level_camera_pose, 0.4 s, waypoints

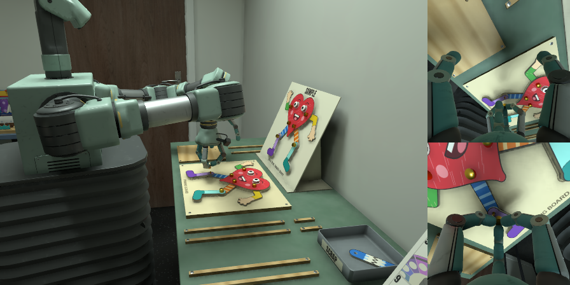R -21 436 1021, -1 100 0, -97 -1 -26, 9, tips 0 -14 132, 11 6 133, -10 6 132. L 20 382 1180, 0 100 0, 99 0 15, 142, tips 0 79 146, 68 -39 147, -68 -39 147. Base. Camera 477, 0 32 95, 100 0 0
R495609505499600500403499474009t500500500i500500500m500500500 L505595545500600500599500515142t500500500i500500500m500500500 B500500500

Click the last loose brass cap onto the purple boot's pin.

R497610507499600500403500474000t500505497i494496496m506497496
